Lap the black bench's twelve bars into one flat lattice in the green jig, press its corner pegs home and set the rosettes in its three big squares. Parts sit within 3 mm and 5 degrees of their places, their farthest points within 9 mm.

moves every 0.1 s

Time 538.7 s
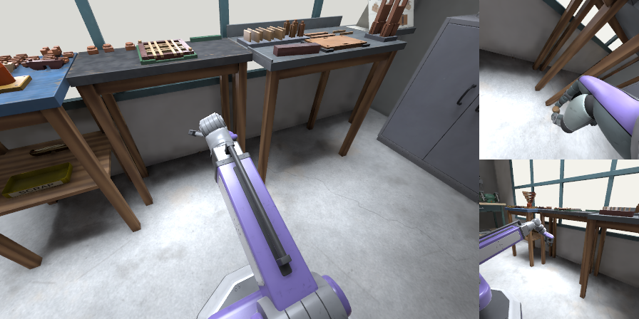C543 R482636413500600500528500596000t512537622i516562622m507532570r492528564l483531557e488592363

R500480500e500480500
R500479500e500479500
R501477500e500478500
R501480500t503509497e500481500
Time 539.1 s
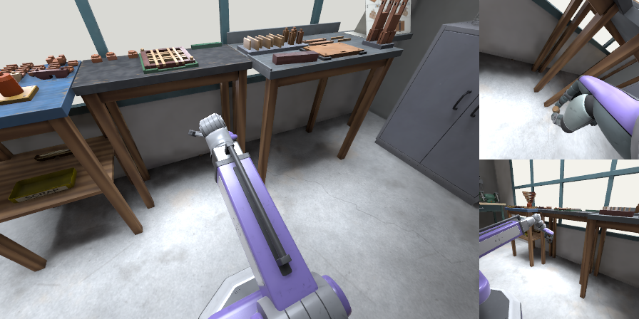C543 R483637408500600500528500596000t512537622i516562622m507532570r492528564l483531557e489592359

R501483500e500483500
R500481500e500481500
R500478500e499478500
R500476499e499477499
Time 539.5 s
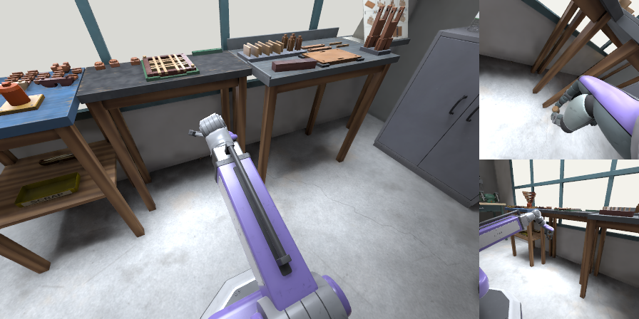C543 R481634406500600500527500596000t513537622i516562622m507532570r492528564l483531557e487591356

R501479499e500479499
R501478500e500479500
R501479500e500480500
R500482500e500482500
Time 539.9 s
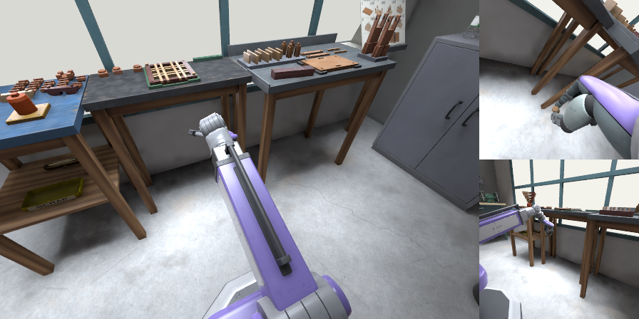C542 R488630412500600500528500596000t513537622i516562622m507532570r492528564l483531557e493587363

R500480500e499480500
R500477500e499477500
R501477500e500477500
R501481500e500481500
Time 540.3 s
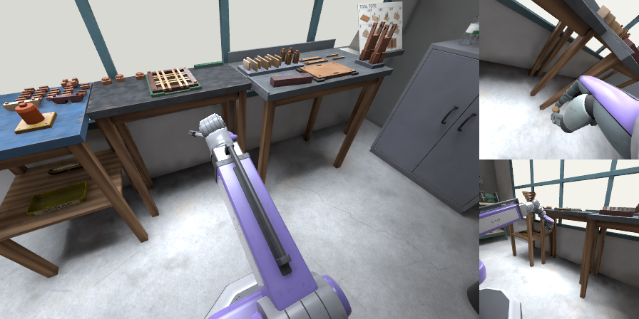C543 R482635407500600500527500596000t513537622i516562622m507532570r492528564l483531557e488592357

R501485500e500485500
R501489499
Re500495499
hold
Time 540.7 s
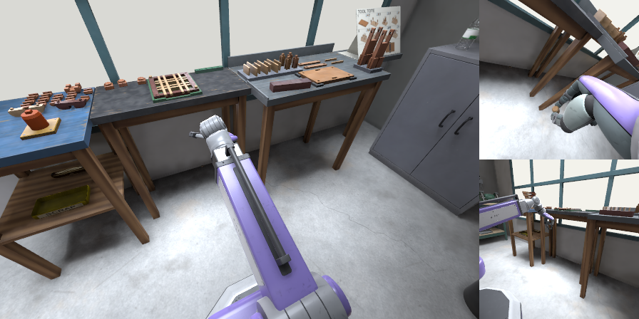C543 R485641409500600500528500596000t513537622i516562622m507532570r492528564l483531557e490597359

R500498500
hold
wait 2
R501498500
R501495500e500496500
